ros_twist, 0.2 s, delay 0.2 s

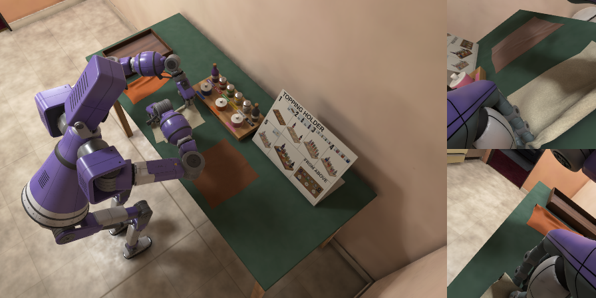R 411 82 26, 1 1 -100, -1 100 1, 0, tips 16 35 123, 23 51 123, 6 45 125, -10 43 56. L 592 73 27, 0 -1 -100, 0 100 -1, 0, tips 15 -31 123, 23 -47 124, 6 -43 124, -10 -43 56. Base. Camera 88 -907 1367, 31 42 -85, 79 -61 -1

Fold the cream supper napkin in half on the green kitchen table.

right_twist: {linear: {x: 0.002, y: 0.002, z: -0.002}, angular: {x: 0.00, y: 0.00, z: 0.00}}
right_gripper: {position: 0.000}
right_thumb: {thumb_x: 0.000, thumb_y: 0.000, thumb_z: 0.000}
right_index: {index_x: 0.000, index_y: 0.000, index_z: 0.000}
right_middle: {middle_x: 0.000, middle_y: 0.000, middle_z: 0.000}
right_ring: {ring_x: 0.000, ring_y: 0.000, ring_z: 0.000}
left_twist: {linear: {x: 0.000, y: 0.000, z: 0.000}, angular: {x: 0.00, y: 0.00, z: 0.00}}
left_gripper: {position: 0.000}
left_thumb: {thumb_x: 0.000, thumb_y: 0.000, thumb_z: 0.000}
left_index: {index_x: 0.000, index_y: 0.000, index_z: 0.000}
left_middle: {middle_x: 0.000, middle_y: 0.000, middle_z: 0.000}
left_ring: {ring_x: 0.000, ring_y: 0.000, ring_z: 0.000}
cmd_vel: {linear: {x: 0.000, y: 0.000}, angular: {z: 0.00}}
